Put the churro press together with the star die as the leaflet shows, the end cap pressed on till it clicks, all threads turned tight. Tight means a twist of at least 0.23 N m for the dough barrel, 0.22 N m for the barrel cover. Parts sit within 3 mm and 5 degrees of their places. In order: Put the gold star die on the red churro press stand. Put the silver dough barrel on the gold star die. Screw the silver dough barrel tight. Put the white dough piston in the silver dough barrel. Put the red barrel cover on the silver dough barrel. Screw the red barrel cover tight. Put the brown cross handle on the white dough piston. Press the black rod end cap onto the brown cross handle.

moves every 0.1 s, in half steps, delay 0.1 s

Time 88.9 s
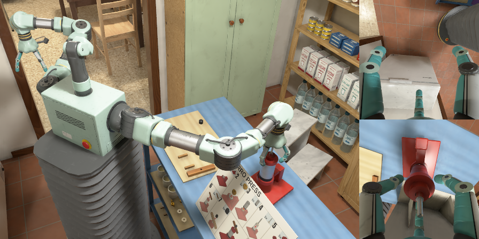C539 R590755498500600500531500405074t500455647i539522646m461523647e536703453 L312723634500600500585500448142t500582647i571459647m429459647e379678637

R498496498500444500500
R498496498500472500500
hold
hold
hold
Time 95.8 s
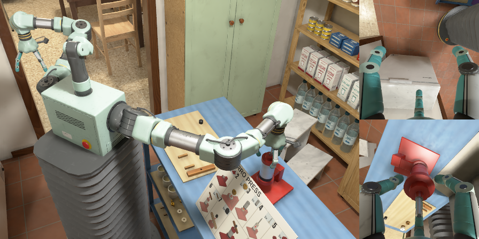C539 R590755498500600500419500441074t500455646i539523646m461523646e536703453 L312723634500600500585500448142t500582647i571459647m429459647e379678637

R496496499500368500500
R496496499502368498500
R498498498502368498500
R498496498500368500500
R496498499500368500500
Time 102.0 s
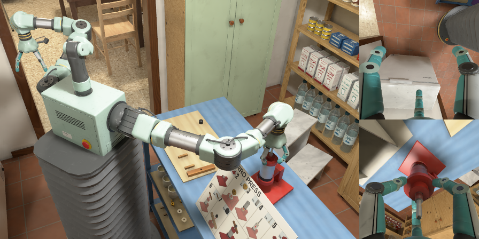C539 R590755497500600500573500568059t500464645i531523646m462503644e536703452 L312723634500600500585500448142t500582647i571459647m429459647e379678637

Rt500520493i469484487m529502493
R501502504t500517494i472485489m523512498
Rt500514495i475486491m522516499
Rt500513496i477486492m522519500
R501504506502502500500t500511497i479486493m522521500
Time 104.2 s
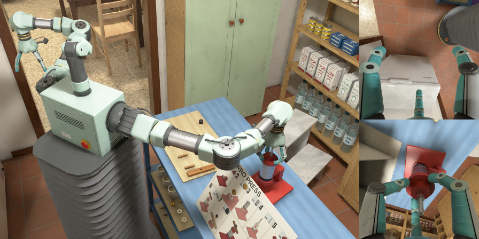C539 R589754498500600500595500532056t500466645i535509645m463508645e536703453 L311723634500600500585500448142t500582647i571459647m429459647e380678637

Rt500495501i503512501m496512502
Ri500507500m501509500
Ri498503500m502504500
R493494495500488500500m503501500
R493496497500468500500
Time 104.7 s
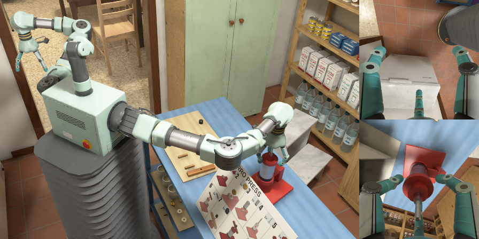C539 R590756498500600500594500533077t500454647i540524647m459524647e536703453 L312723634500600500586500448142t500582647i571459647m429459647e379678637

R496498499500438500500
R498498500500408500500
R498498498500386500500
R498498498502374500500
R495498497502370500500
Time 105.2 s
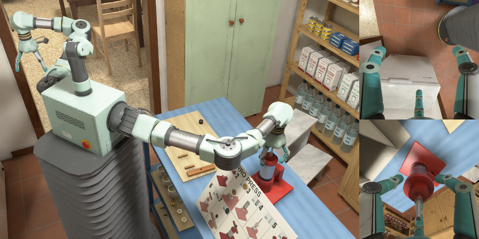C539 R590756498500600500570501572075t500454647i539523647m461523647e536704453 L312723634500600500586500448142t500582647i571459647m429459647e379678637

R496498499500370498500
R496498499500370498500
R496498499500370498500
R496498499500368500500
R496496499500368500500
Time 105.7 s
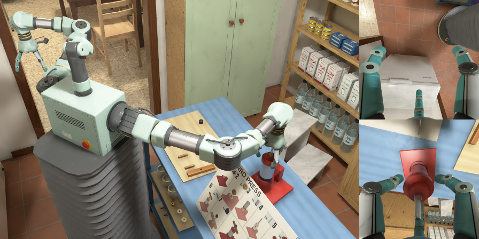C539 R590756498500600500484500599075t500454647i539523647m461523647e536703453 L312723634500600500585500448142t500582647i571459647m429459647e379678637

R498496498500380500500
R496496499500402498500
R496498499500432498500
R496498499500462500500
hold
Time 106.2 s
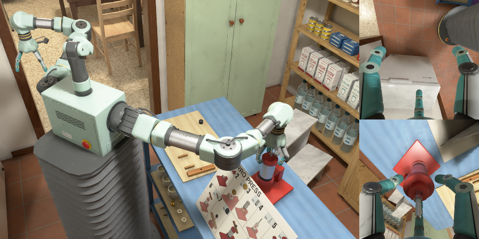C539 R590756498500600500418500558075t500454647i539523647m461523647e536703453 L312723634500600500585500448142t500582647i571459647m429459647e379678637

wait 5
R495496497
hold
R495498497
hold
hold
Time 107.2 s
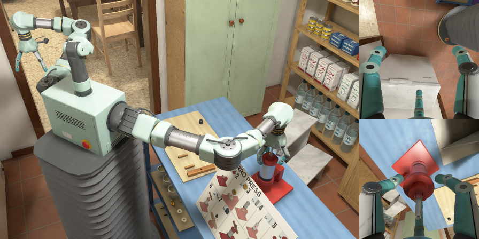C539 R590756498500600500415500552075t500454647i539523647m461523647e536703453 L312723634500600500585500448142t500582647i571459647m429459647e379678637

hold
Rt500505500i497497500m504498500
Rt500508500i494496500m506496500
Rt500508498i490494498m510494498
R496496499500504498500t500503500i498499500m502498500
R496496499500522500500t500500499i499500500
R496496499500548500500t500512498i487492497m514492497
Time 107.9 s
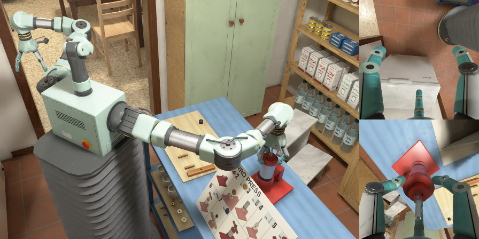C539 R590756498500600500415500552063t500460646i534519646m466520646e536703453 L312723634500600500585500448142t500582647i571459647m429459647e379678637

R496498499500584500500t500524493i473484489m527484489
R496498499500612500500t500531489i464480482m536479482
R496498499500632500500t500529489i463485482m532477482
R496498499500636500500t500527490i462492485m526472485
R496498501500620500500t500524491i464501488m519466486
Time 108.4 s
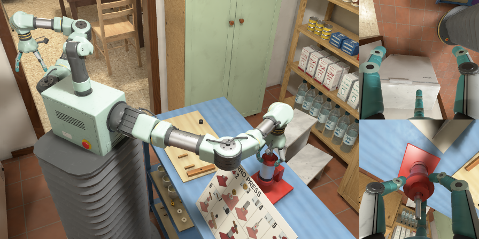C539 R590756498500600500457500590058t500463646i535507645m475529645e536703453 L312723634500600500585500448142t500582647i571459647m429459647e379678637

R500498502502600500500t500521494i468511492m511459489
R504498501502590498500t500518495i473520495m505457491
R509500496502586498500t500516496i482514497m501461494
R511500494502582498500t501516496i488508498m497464496
R512498487502574498500t501516496i499499500m492468498
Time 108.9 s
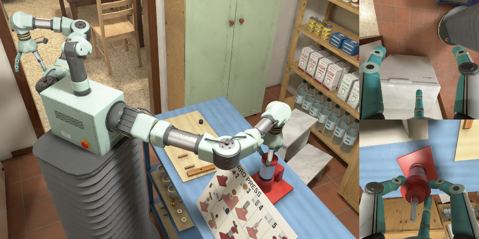C539 R588756499499600499527501596054t500460646i520520644m486533643e536704453 L311723635500600499586500448142t500582647i571459647m429459647e379678637

R511496483502562498500t501516496i506495501m487470500
R508496480500552498500t501516496i507496501m484473501
R503498485500534498500t501517496i502495500m491472499
Rt501526493i491493497m499465495
Rt500530490i479489492m511460488
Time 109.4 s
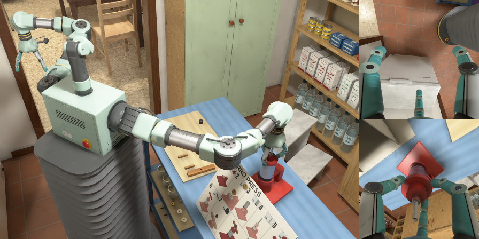C539 R590756499500600501563500578059t500458647i527519645m475529645e536703453 L312723634500600500586500448142t500582647i571459647m429459647e379678637

Rt500531488i474486489m520462484
Ri475487489m520462484
Rt500528491i476486490m522467485
Rt500514497i488493496m513482495
Rt500499500i500499500m501500500
Rt500498500i501501500m499501500
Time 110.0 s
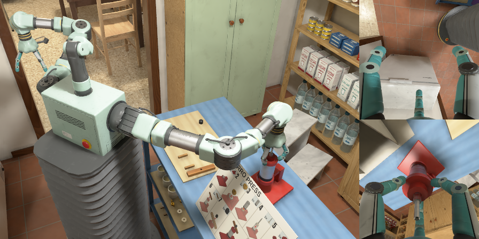C539 R590756499501600500565500576059t500461646i528520645m467521646e536703452 L312723634500600500585500448142t500582647i571459647m429459647e379678637

Rt500497500i502501500m498500500
Rt500496500i502501500m497500500
R497500495t500496500i507502500m495500500
R497498496500498500500i508502501m495500500
Rt500499500i509501501
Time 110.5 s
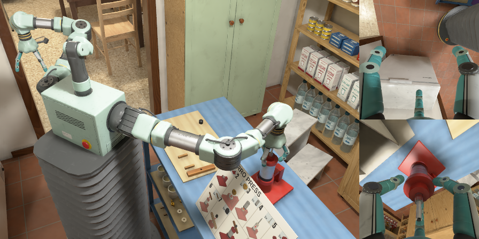C539 R590756498500600500566500575069t500456646i533523646m464523647e536703452 L312723634500600500585500448142t500582647i571459647m429459647e379678637

R496496499500488500500i505500501m499499500
R496496499500468500500i501499500
R496498499500438500500
R496498499500408500500
R496498499500386500500
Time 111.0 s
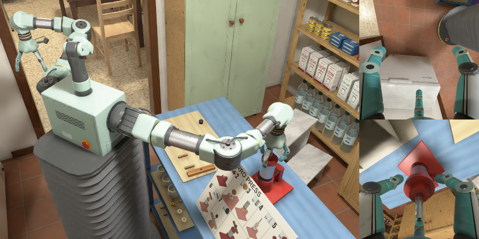C539 R590756498500600500557500582075t500455646i540523647m461523647e536703453 L312723634500600500585500448142t500582647i571459647m429459647e379678637

R496496499500374500500
R496496499500370500500
R496496499500370500500
R496496499502370498500
R496498499502370498500
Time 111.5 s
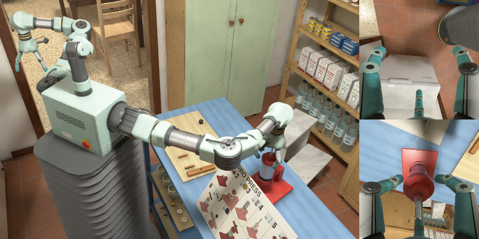C539 R590756498500600500469500595075t500455646i539523647m461523647e536703453 L312723634500600500585500448142t500582647i571459647m429459647e379678637

R495498497500370498500
R496498499500368500500
R496496499500380500500
R498496498500400500500
R498496498500430498500
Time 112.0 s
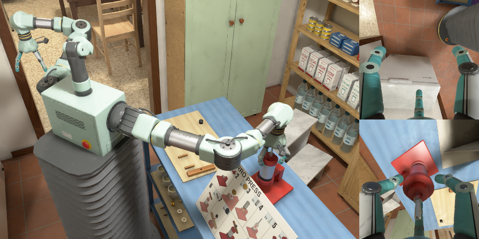C539 R590756498500600500405500532075t500455646i539523647m461523647e536703453 L312723634500600500585500448142t500582647i571459647m429459647e379678637

hold
R496498499500484500500
hold
hold
hold
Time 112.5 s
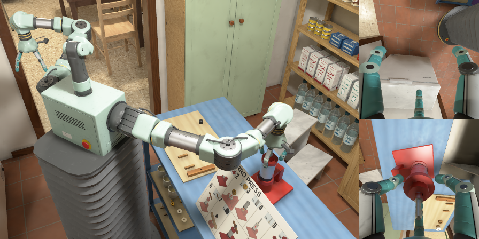C539 R590756498500600500400500502075t500455646i539523647m461523647e536703453 L312723634500600500585500448142t500582647i571459647m429459647e379678637

Rt500504500i496498500m504498500
Rt500508500i494496500m506496500
Rt500508499i490494498m510494498
R495496497500504498500t500502500i498499500m502498500
R495496497500524500500t500501500i499499500m501499500
R495496497500548500500t500513497i485491496m514492496
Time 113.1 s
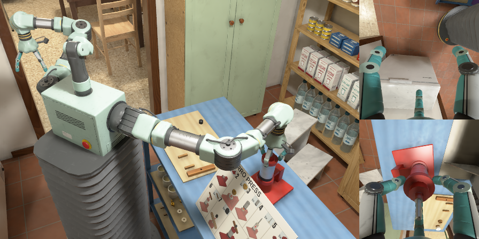C539 R590756498500600500400500502063t500460646i534520646m466519646e536703453 L312723634500600500585500448142t500582647i571459647m429459647e379678637

R496496499500584500500t500524493i472484489m528484489
R496498499500612500500t500530489i465481483m535478482
R496498499500632500500i464485484m531475483
R496498499500636500500t500527490i462493485m524469484
R496500501500622500500t500524492i464503488m517463487
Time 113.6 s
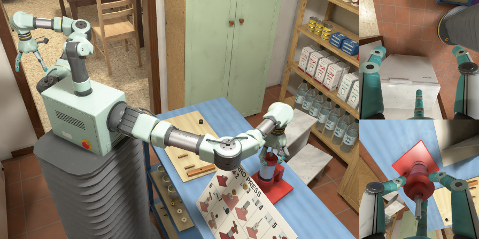C539 R590756498500600500412500548059t500462646i536509645m475528645e536703453 L312723634500600500585500448142t500582647i571459647m429459647e379678637

R496500503500602500500t500520494i468512492m510459489
R501498506502588500500t500517495i477505494m511469493
R507500505502584500500t500515496i485499495m504470496
R511500502502580500500t500515496i490495496m498473498
R513498495502574498500t500516496i490502498m496476499
